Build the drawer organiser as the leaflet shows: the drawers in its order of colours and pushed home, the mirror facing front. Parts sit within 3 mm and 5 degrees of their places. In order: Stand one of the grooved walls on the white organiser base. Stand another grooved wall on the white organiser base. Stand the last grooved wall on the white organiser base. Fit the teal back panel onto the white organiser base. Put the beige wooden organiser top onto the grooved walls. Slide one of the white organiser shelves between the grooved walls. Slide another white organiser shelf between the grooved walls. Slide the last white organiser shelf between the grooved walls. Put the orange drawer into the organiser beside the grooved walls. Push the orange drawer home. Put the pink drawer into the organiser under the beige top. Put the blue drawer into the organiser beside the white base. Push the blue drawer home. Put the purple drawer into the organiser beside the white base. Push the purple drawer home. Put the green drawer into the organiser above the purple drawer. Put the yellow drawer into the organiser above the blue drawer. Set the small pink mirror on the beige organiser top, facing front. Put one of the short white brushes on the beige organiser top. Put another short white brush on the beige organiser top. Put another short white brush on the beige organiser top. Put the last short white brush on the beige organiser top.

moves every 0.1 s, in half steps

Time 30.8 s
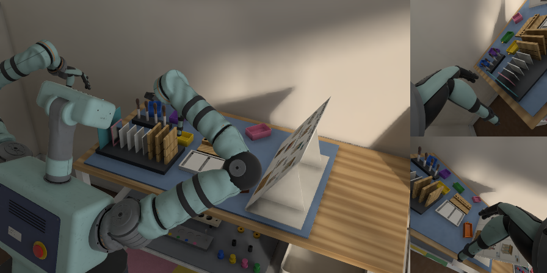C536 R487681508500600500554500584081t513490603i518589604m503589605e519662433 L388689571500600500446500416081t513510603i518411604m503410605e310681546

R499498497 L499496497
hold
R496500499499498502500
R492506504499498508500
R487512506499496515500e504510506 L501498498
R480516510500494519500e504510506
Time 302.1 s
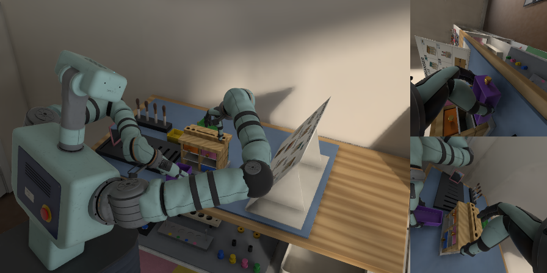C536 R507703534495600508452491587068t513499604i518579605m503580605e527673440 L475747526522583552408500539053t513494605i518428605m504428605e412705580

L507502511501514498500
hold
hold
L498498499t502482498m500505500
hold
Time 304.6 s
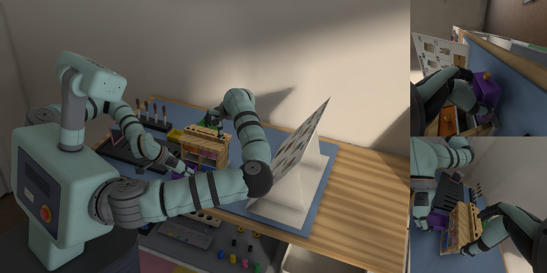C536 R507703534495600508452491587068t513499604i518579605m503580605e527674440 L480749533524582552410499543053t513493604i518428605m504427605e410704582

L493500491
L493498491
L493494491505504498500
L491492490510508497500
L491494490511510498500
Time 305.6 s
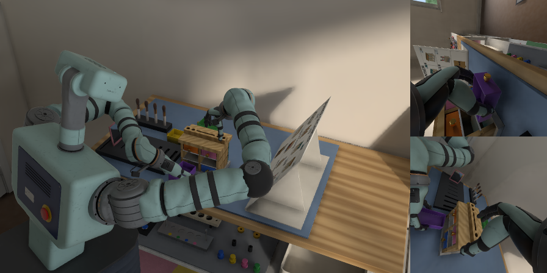C536 R507703534495600508452491587068t513499604i518579605m503580605e527673440 L478748530529576557413497549053t512494604i518428605m504428605e411704581

hold
L497498497494496498500
L496498494491494497500
hold
hold
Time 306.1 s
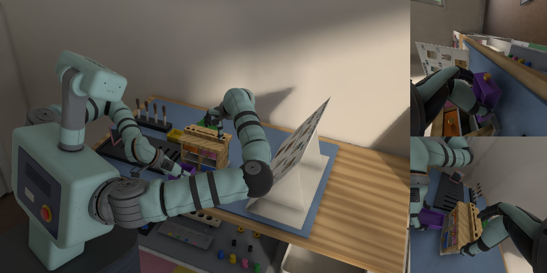C536 R507703534495600508452491587068t513499604i518579605m503580605e527673440 L478748529529578555412500547053t512494604i518428605m504428605e411705581

L498496499
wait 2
L500498506
L502500511502502501500
L504500514
L504500514
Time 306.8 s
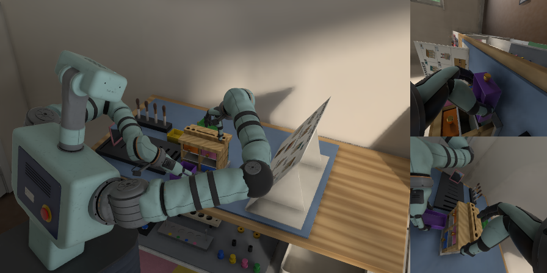C536 R507703534495600508452491587068t513499604i518579605m503580605e527673440 L479749532529578555412499547053t512494604i518428605m504428605e409705582

L504498512
L503498510
L497498508
L494496504500498500500
L499496504500494500500
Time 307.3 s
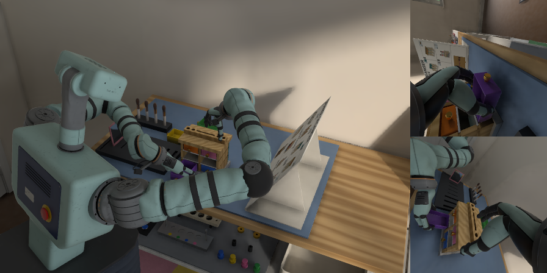C536 R507703534495600508452491587068t513499604i518579605m503580605e527673440 L480749534528578556411499546053t512494604i518428605m504428605e408704583

L504496501500492500500
L504496501501494498500
L500496500
hold
hold
L502498501501498503500
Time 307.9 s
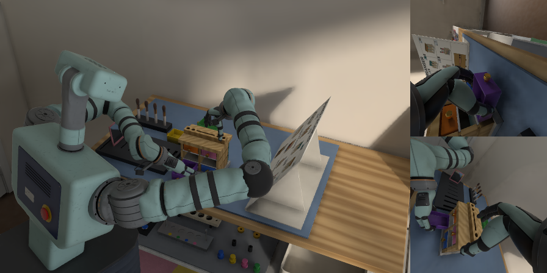C536 R507703534495600508452491587068t513499604i518579605m503580605e527673440 L481749535527578557410500543053t512494604i518428605m504428605e409705582

L505498504501496503500
Lt502482499m499505500
hold
hold
L507496517
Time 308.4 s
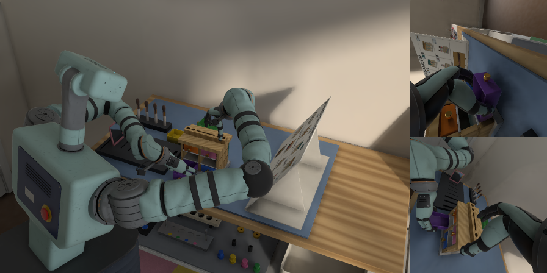C536 R507703534495600508452491587068t513499604i518579605m503580605e527673440 L481749535525578557409498542053t513494605i518428605m503428606e410705582

L513496534
L512498532e486488510
L507498522
L503496510
hold
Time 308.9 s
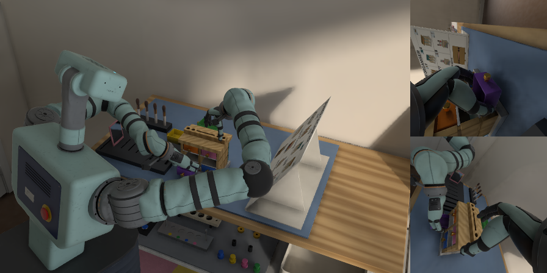C536 R507703534495600508452491587068t513499604i518579605m503580605e527673440 L485749542525578557409498542053t513494605i517428605m503428606e407703584

hold
Lt500487499i500509500m500504500
Lt500496500i500503500m500501500
Lt500501500i500499500m500499500
Lt500501500i500499500m500499500
Lt500502500i500498500m500498500
Lt500502500i500498500m500497500
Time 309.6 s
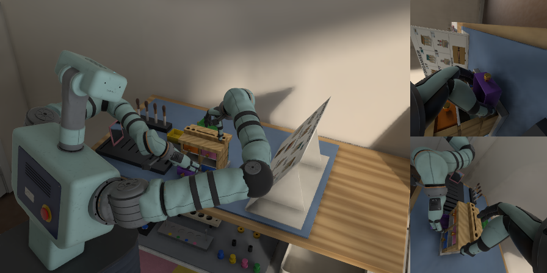C536 R507703534495600508452491587068t513499604i518579605m503580605e527673440 L485749542525578557409498542058t513496605i518426605m503426606e407703584

Lt500505500i500494500m500494500
hold
hold
Lt499502500
L496498494
L485496471
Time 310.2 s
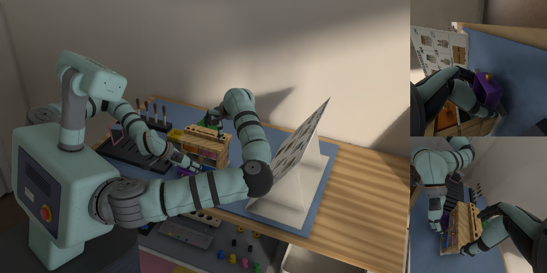C536 R507703534495600508452491587068t513499604i518579605m503580605e527673440 L485749542525578557409498542068t513501605i518421605m503420606e407703584

L474496446
L472500441500498500500
L475502451
L476502471500496500500
L476504489500492500500
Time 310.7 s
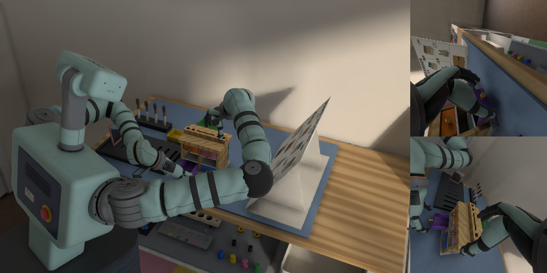C536 R507703534495600508452491587068t513499604i518579605m503580605e527673440 L478750530524578558408499540068t513501605i518420605m503420606e413707579

L475508504500490500500
L478508515500490500500e487502508
L496502535500490500500
L518496551500488500500
L524496551500488500500
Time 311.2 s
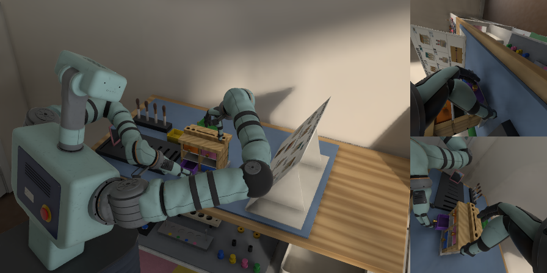C536 R507703534495600508452491587068t513499604i518579605m503580605e527673440 L476751537518578560405499530068t513501605i518420605m503420606e409707581

L519496543500492500500
L512496532
L507496522
L504496512m501500499
L499498502
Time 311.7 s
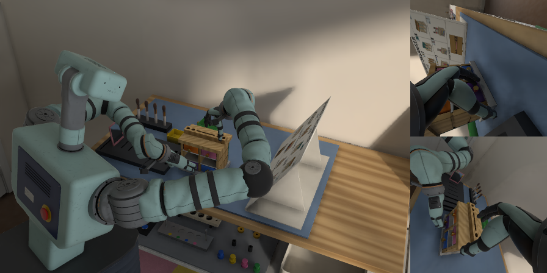C536 R507703534495600508452491587068t513499604i518579605m503580605e527673440 L480751545516578560404498527068t513501605i518420605m504421605e407706583

L491498484m499498500
L484494467
L482474462
L483456464e524478492
L488468479
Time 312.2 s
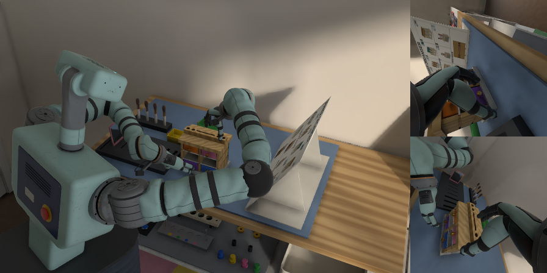C536 R507703534495600508452491587068t513499604i518579605m503580605e527673440 L477747537516578560404499527069t513501605i518420605m503420605e411705581

L496488494502498501500
hold
L498498499500500500500
hold
R496496499 L496494499
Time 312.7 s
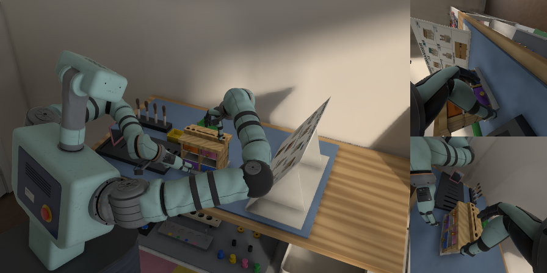C536 R507703534495600508452491587068t513499604i518579605m503580605e527673440 L477745537515578561404498527069t513501605i518420605m503420605e412704581

L493476495494502500500
L491456495486506504500
L488426504478510507500
L483400517470512508500
L482392538465514509500
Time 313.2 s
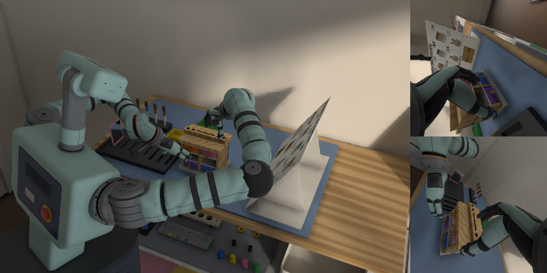C536 R507703534495600508452491587068t513499604i518579605m503580605e527673440 L474730538515587546406499533069t512501605i518420605m503420605e404693586

L484394558463516508500
L490402577461514509500
L493410591461514509500
L495426598463514508500
L496444596466514507500
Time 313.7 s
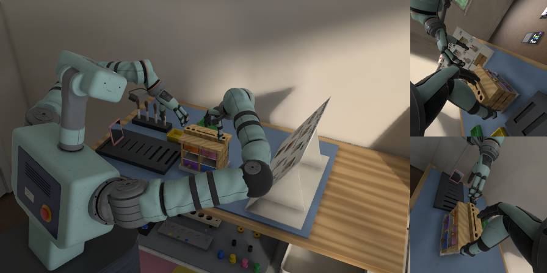C536 R507703534495600508452491587068t513499604i518579605m503580605e527673440 L472706558510599510412504546069t512501605i518420605m503420605e383684593

L496464577473512505500
L497482550482508502500
L498492523493502502500
hold
L499498497
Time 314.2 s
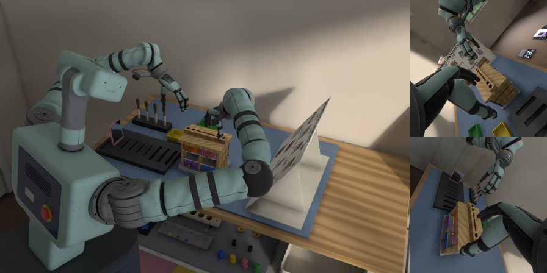C536 R506703534495600508452491587068t513499604i518579605m503580605e527673440 L471701570508600495414509551069t512501605i518420605m503420605e381685593

hold
hold
B499501506
B496503517
B493505529
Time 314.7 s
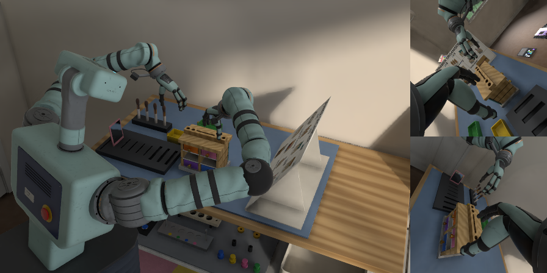C536 R504703536495600508450491586068t513499604i518579605m503580605e526673443 L469702572507600496413509549069t512501605i518420605m503420605e377685593

B491507540
B489509550
B487510559
B485511566
B484512571
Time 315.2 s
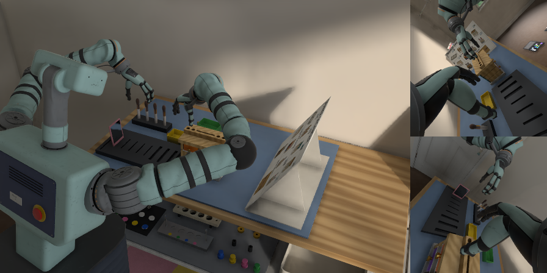C536 R477703556494600506433491574068t513499604i518579605m503580605e518673469 L435702583508600497405509530069t512501605i518420605m503420605e342685585

B483513574
B482513575
B483513574
B484512571
B485511566
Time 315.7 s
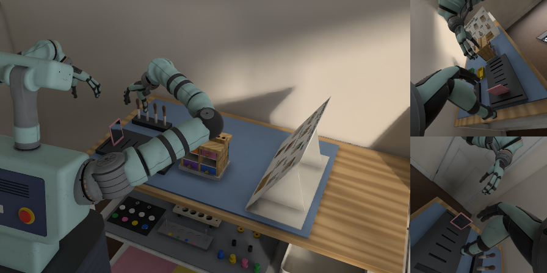C536 R434703573492600504415491552068t513499604i518579605m503580605e498673501 L385701587509600500400509502069t512501605i518420605m503420605e296685563

B486510559
B488509551
B491507541
B493505530
B496503518
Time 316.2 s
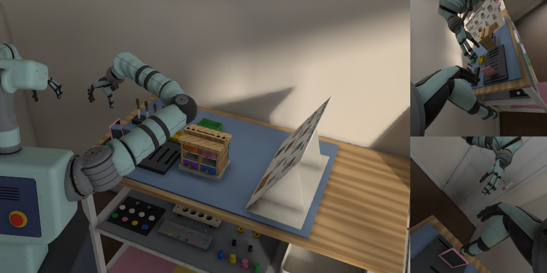C536 R405703577492600503407491536068t513499604i518579605m503580605e481673518 L355701583509600501402509484069t512501605i518420605m503420605e271685542

B499501507
hold
hold
hold
hold
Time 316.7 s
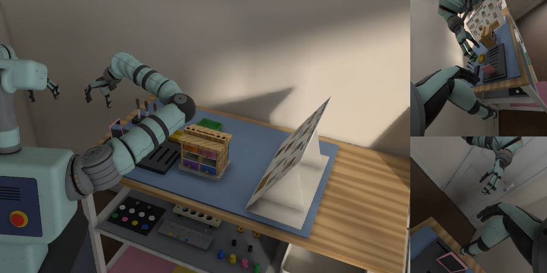C536 R403703578491600503407491535068t513499604i518579605m503580605e480673520 L353702582509600501402509483069t512501605i518420605m503420605e270685541

hold
hold
hold
R517502506501508498500t500497500i500503500m500503500
R540508514501518496500
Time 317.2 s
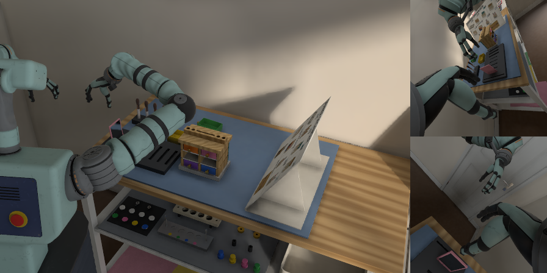C536 R405703579492600503407491537069t513498604i518580605m503580605e481673519 L353701582509600501402509483069t512501605i518420605m503420605e270685541

R567514526501532492500t500498500
R589522537501544490500
R601524544502548488500
R607526546501550485500
R607526546503552486500
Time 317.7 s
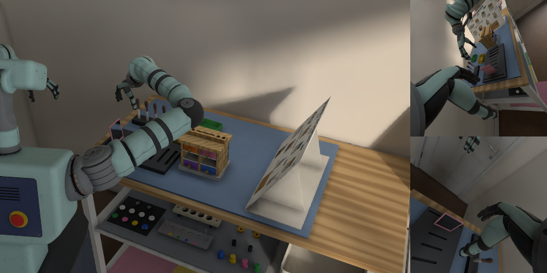C536 R430710589503600504429499570074t513496604i518582605m503582605e487673512 L353701582509600501402509483069t512501605i518420605m503420605e270685541

R607528546503554486500
R607528546503554486500e499500502
R606528548503552486500e492498510
R608528549503552486500
R606530548503552486500
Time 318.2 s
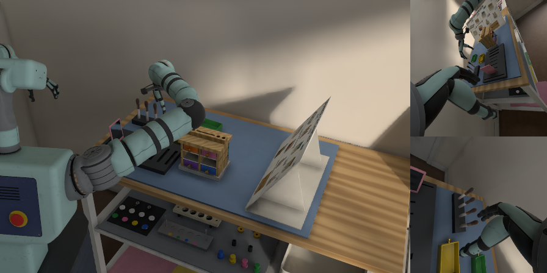C536 R460719602516599500472504596074t513496604i518582605m503582605e487673511 L353701582509600502402509483069t512501605i518420605m503420605e270685541

R604534547503552484500
R606534548503552484500
R604538547503552484500
R599546543502552484500
R586556539503552486500
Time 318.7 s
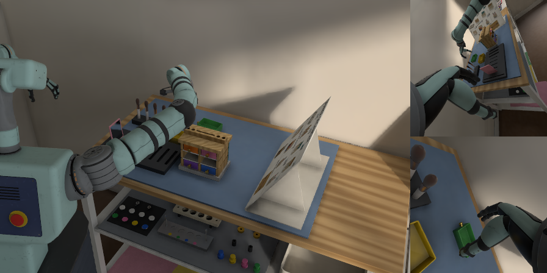C536 R490730615526596489522505597074t513496604i518582605m503582605e479681523 L353701582509600502402509483069t512501605i518420605m503420605e270685541

R567564532503548486500
R542556519503536486500
R518542509503522491500e430548541
R504520499502512494500e455530525
R499502496e477514511
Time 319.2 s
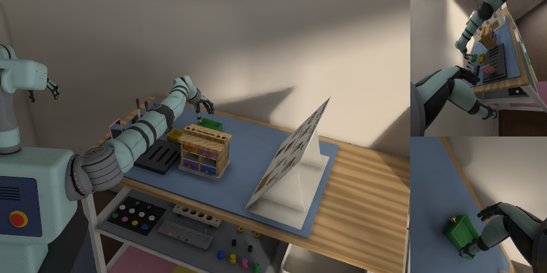C536 R501744620529594482550502587074t513496604i518582605m503582605e462693535 L353702582509600501402509483069t512501605i518420605m503420605e270685541

Re486506504
hold
R496498492
R496506492503500499500
R499516491
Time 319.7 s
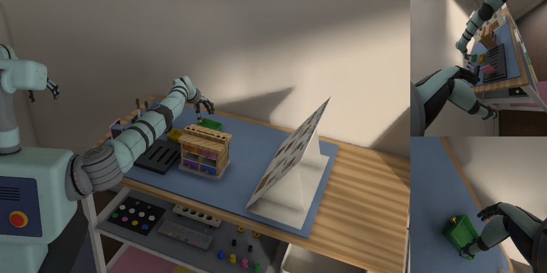C536 R501745621530594483550500587074t513496604i518582605m503582605e462693535 L353701582509600501402509483069t512501605i518420605m503420605e270685541

R501526492
R498534493
R496530492
R497518490
hold
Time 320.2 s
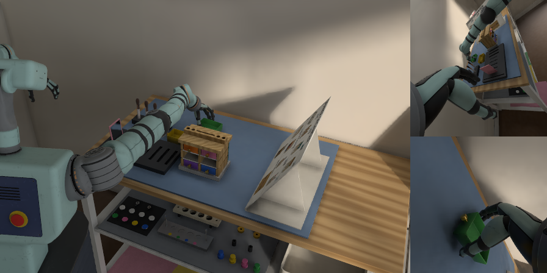C536 R502753620530594483550500587074t513496604i518582605m503582605e459698536 L353701582509600501402509483069t512501605i518420605m503420605e270685541

R497498490
hold
R498496493
hold
hold
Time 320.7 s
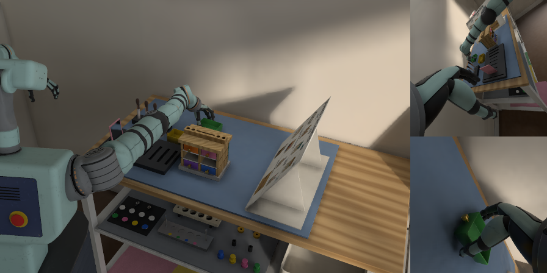C536 R502754621530594483550500587074t513496604i518582605m503582605e458699537 L353701582509600501402509483069t512501605i518420605m503420605e270685541

Rt500503500i500497500m500497500
Rt500505500i500495500m500495500
Rt500505500m500495500
Rt500505500i500496500m500495500
Rt500505500i500495500m500495500
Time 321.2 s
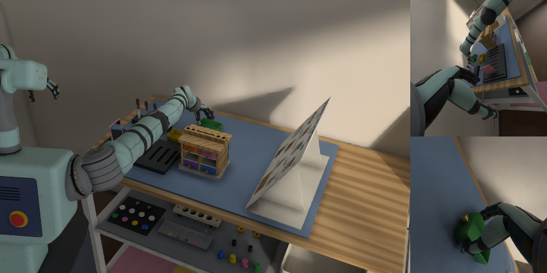C536 R502754621530594483550500587064t513501605i518577605m503577605e458699537 L353701582509600501402509483069t512501605i518420605m503420605e270685541

Rt500505500i500495500m500495500
Rt500505500i500495500m500495500
Rt500505500i500495500m500495500
Rt500501500i500499500m501500500
Rt500507500i500496500m500499500
Rt500514500i500493500m500497500
Rt501518499i499490500m500494500
Ri499489499m500494499
Rt501517498i499488499m500493499
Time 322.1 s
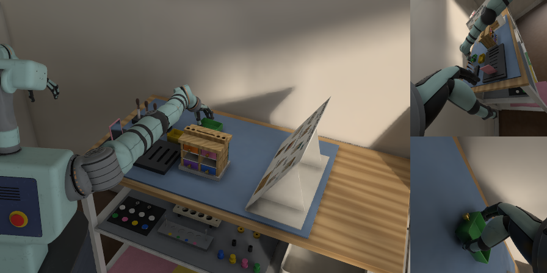C536 R502754621530594483550500587053t513506605i518572605m503572605e458699537 L353701582509600501402509483069t512501605i518420605m503420605e270685541

R497494490
R497488490
R497484490
R496480492
R497474490500498500500
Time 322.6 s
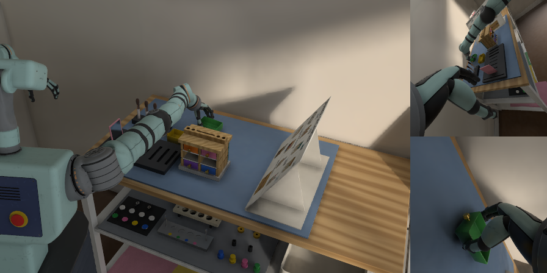C536 R502751620530594483550500587053t513506604i517572605m503572605e460697536 L353701582509600501402509483069t512501605i518420605m503420605e270685541

R495462483500492500500
R494450475502484501500
R492428455501472503500
R488404437499462502500
R484400418499456502500e583428402
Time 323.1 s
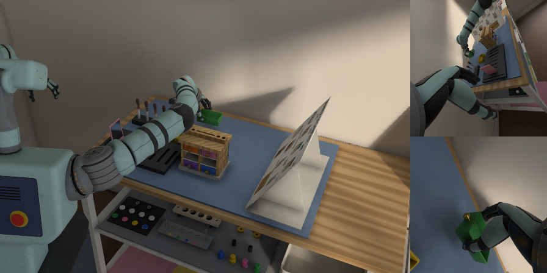C536 R500735612533594490531499595053t513506604i517572605m503572605e482682520 L353701582509600501402509483069t512501605i518420605m503420605e270685541

R480406406499454502500
R477416397497454501500
R475428391497454503500
R472440386497454503500
R472450380497454501500
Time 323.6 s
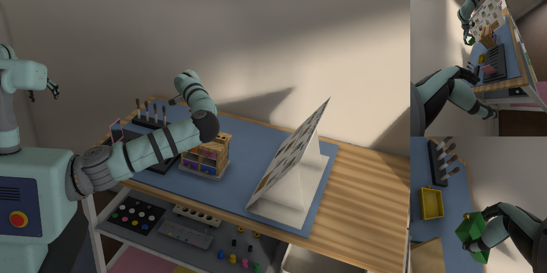C536 R494714584535594506487499599053t513506604i517572605m503572605e498669486 L353701582509600501402509483069t512501605i518420605m503420605e270685541

R472460376497452501500
R470470375497452503500
R469482372497454503500
R469492372497454501500t499517498i500489499e487508385
R470508375497454501500e481520392
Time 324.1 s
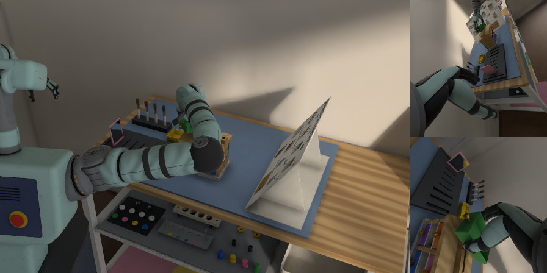C536 R485708550530593520445499584053t513506604i517572605m503572605e498668450 L353701582509600501402509483069t512501605i518420605m503420605e270685541

R470526381497452503500e476528400
R473550395497452503500e475534419
R479572416497452503500e481536445
R486590450497454501500t502518499e497530484
R495596483497458501500e515524522
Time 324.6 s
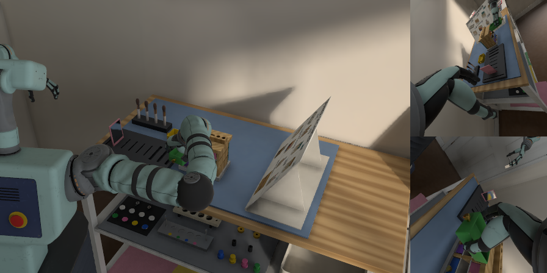C536 R478725526518594530414500552053t512506604i518571605m503572605e492677430 L353701582509600501402509483069t512501605i518420605m503420605e270685541

R501576503497468501500
R503548510498478499500
R501522504
R498502499
hold
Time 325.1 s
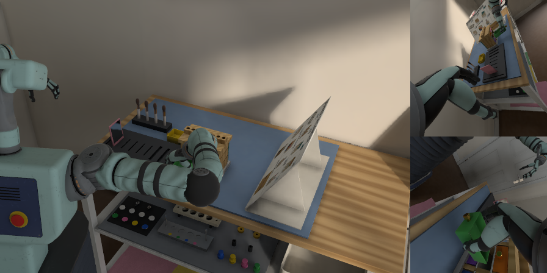C536 R479738527512594531407500536053t513506604i518571605m503572605e496679437 L354701582509600501402509483069t512501605i518420605m503420605e270685541

hold
hold
hold
R498496499
hold
R498496499
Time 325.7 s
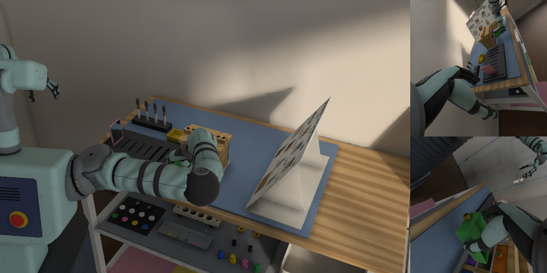C536 R479738527512594531407500536053t513506604i518571605m503572605e496679437 L353701582509600501402509483069t512501605i518420605m503420605e270685541

hold
hold
R499500504508498496500
R501504509513496494500
R504502512
R504500512
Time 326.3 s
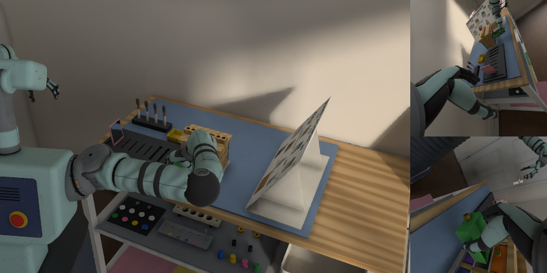C536 R479739530514592537406501534053t513506604i518571605m503572605e496679438 L353701582509600501402509483069t512501605i518420605m503420605e270685541

R505498510
R504498508
R503496503
R504496501501504498500
R501496503501508498500
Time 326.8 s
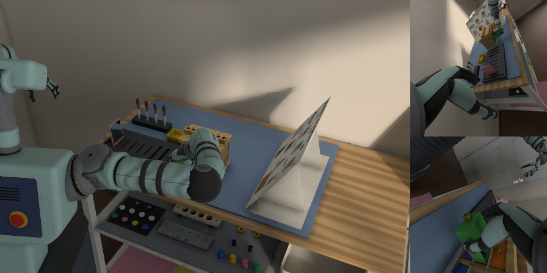C536 R481740532515592536407501536053t513506604i518571605m503572605e497679440 L354701582509600501402509483069t512501605i518420605m503420605e270685541

R496496505502508501500
R495496507502508501500
R497496508500506500500
hold
hold
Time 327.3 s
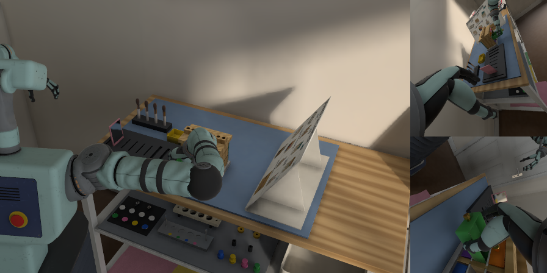C536 R481740534517592536409500541053t513506604i518571605m503572605e497678441 L353701582509600501402509483069t512501605i518420605m503420605e270685541

hold
hold
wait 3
R504496512
R510496525
R513496530
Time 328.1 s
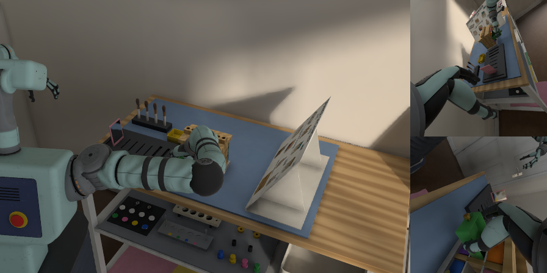C536 R483740538516592536409500541053t513506604i518571605m503572605e498677444 L353701582509600501402509483069t512501605i518420605m503420605e270685541

R513496530
R511496523
R506496513
R501494504
hold
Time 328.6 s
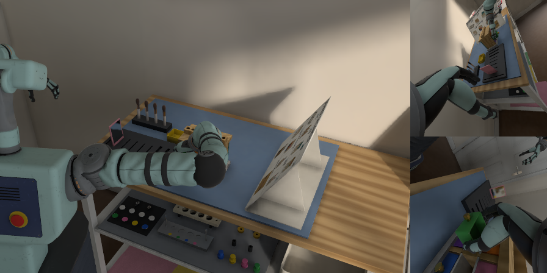C536 R485740543516592536409500541053t513506604i518571605m503572605e500676450 L354701582509600501402509483069t512501605i518420605m503420605e270685541

hold
hold
Rt501509500i500495500m500497500
Rt500499500i500499500m500499500
Ri500501500m500501500
Rt500499500i500502500m500502500
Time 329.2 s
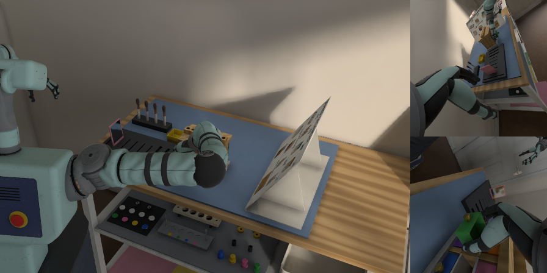C536 R485740543517592536409500541056t513504604i518572605m503573605e500676450 L354701582509600501402509483069t512501605i518420605m503420605e270685541

Rt500499500i500503500m500503500
Rt500498500i500503500m500503500
Rt500495500i500506500m500506500
hold
Rt500497500
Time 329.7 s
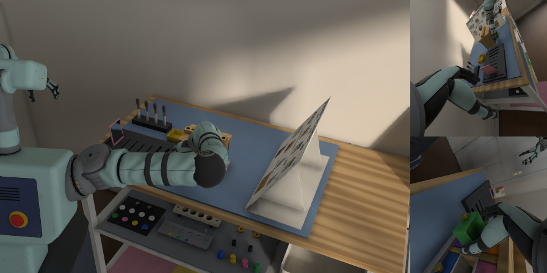C536 R485740543517592536409500541066t513500605i518579605m503578605e500676450 L353701582509600501402509483069t512501605i518420605m503420605e270685541

hold
R493498485
R482496462
R477496450
R479498452500502500500e487514457
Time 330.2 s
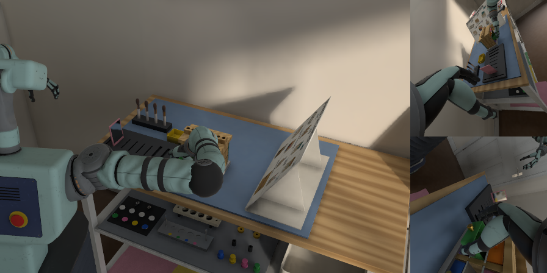C536 R481740535517592536409501541068t513499604i518580605m503580605e498677443 L353701582509600501402509483069t512501605i518420605m503420605e270685541

R485500463500504500500
R499502474503506499500
R513506481503508499500
R522508485503508499500e495492490
R525504502503510499500e502486507
